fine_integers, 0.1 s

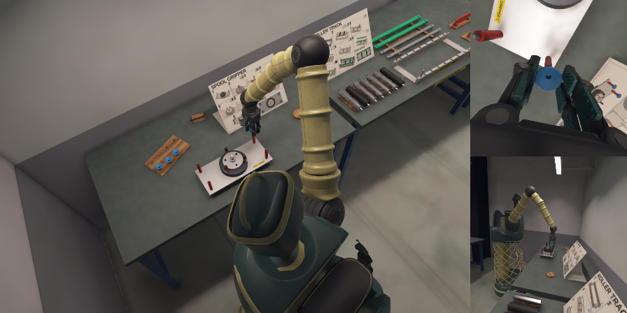R 637 -462 1009, 0 0 -100, 100 -6 0, 36. Base. Camera -114 219 2289, 45 -33 -83, -70 -71 -11
63730,-46168,100861,22853,21493,1,3641,0,0,0

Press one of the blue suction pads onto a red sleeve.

63749,-46219,99818,22839,21477,-11,2678,-1,2,0
